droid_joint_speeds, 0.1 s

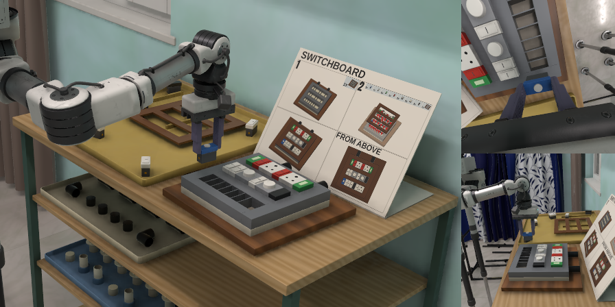R joints 103 88 -80 109 92 -100 -75, 551 -356 135, 0 1 -100, -99 16 0, 43. Torso joints 638. Base. Camera -545 -1455 818, 66 62 -41, 70 -71 5

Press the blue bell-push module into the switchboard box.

[0.03, -0.03, -0.03, -0.05, -0.08, 0.03, -0.18, 0.70, 0.000, 0.000, 0.000, 0.00]
